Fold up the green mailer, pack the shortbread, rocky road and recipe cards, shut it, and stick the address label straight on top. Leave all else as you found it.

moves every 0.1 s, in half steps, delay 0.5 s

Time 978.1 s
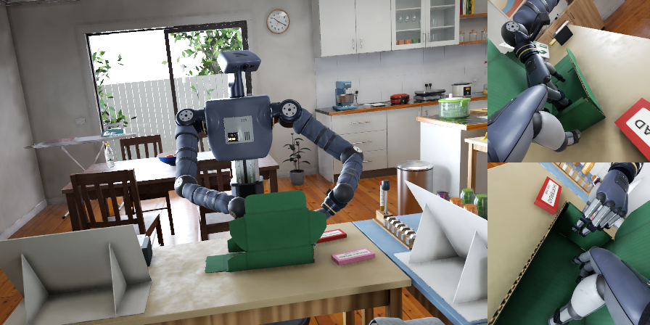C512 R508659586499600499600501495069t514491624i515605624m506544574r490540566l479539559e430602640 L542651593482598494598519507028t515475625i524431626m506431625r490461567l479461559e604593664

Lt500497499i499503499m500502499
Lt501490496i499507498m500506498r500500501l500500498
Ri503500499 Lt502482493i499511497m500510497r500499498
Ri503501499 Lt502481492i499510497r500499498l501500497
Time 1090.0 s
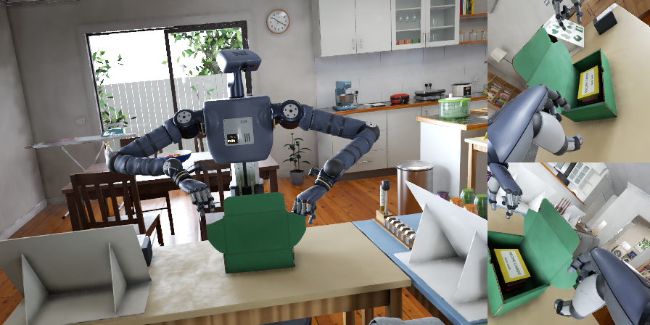C512 R455611587526592471561461431033t515513624i515578625m506544574r490541566l479539560e359574660 L537631592480597487589523538031t515485625i515422626m506457574r490460566l479461560e619572662

R505486478497496495500 L480550499501514506500i499494501m500500501
R505484478495496496500 L486558502t500508501m500500502
R506484479495496496500 L492554501500502500500l500500501
R505486478494498495500 L497534500
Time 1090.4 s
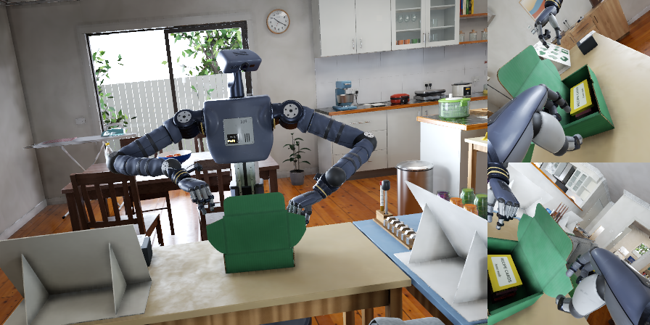C512 R456608583529590468561457434022t516520624i516571625m506544573r490540565l479539559e359574658 L531633592471595493594530518026t515482624i515426625m506456574r489460566l478461559e614579658

R505486478494498495500
R505484478495496496500 L500500500
R503486480495496496500
R503492487
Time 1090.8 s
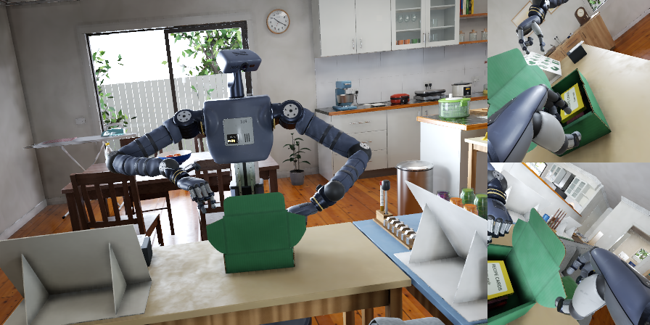C512 R457605578533588467562453437029t515517624i515577625m506544574r490540566l479539560e360573655 L526642592465594498594535506023t515479624i515427626m506456574r490460566l479461559e608588654

hold
hold
hold
R515500504497506497500 Lt500495500i500507499
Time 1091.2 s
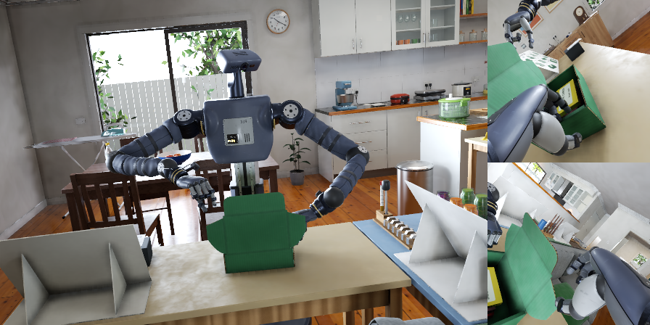C512 R458601572537585464562448441029t515517624i515577625m506544574r490540566l479539560e361572651 L525647592466594498594534506025t515481624i515426626m506456574r490460566l479461560e606591654

R530502504495514496500
R536502503494518495500 Li500506500
R534500502494518495500 Lt500496500i500504500
R533500503494518495500e540560501 Li500504500
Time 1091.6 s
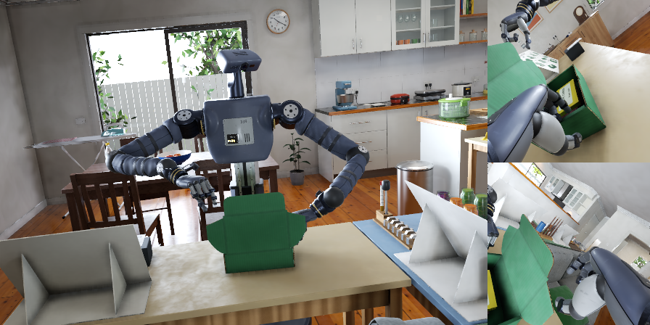C512 R459601571538585463562447442029t515517624i515577625m506544574r490540566l479539560e362572651 L525647592466594498594534506025t515481624i515426626m506456574r490460566l479461560e606590654

R533500503493518497500 Lt499497500i500505500
R534500502493518497500 Lt499496500i500505500
R534500502494518495500 Lt500496500i501505500
R534500502494518495500 Lt500496500i500505500
